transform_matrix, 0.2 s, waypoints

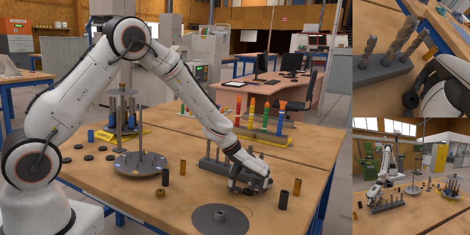R 540 -474 -1, 0 0 -100, 34 -94 0, 28, tips 23 32 155, 23 101 156, 9 62 105, -14 57 94, -30 55 84. Base. Camera -402 -498 539, 91 30 -28, 32 -95 3
matrix: 0.941 0.338 0.001 0.540 0.338 -0.941 0.002 -0.474 0.002 -0.002 -1.000 -0.001; gripper: 0.028; thumb: 0.023 0.032 0.155; index: 0.023 0.101 0.156; middle: 0.009 0.062 0.105; ring: -0.014 0.057 0.094; little: -0.030 0.055 0.084
base: 0.000 0.000 0.000

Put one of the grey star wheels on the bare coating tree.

matrix: 0.941 0.338 0.000 0.540 0.338 -0.941 0.003 -0.474 0.001 -0.002 -1.000 -0.001; gripper: 0.022; thumb: 0.024 0.036 0.155; index: 0.024 0.096 0.156
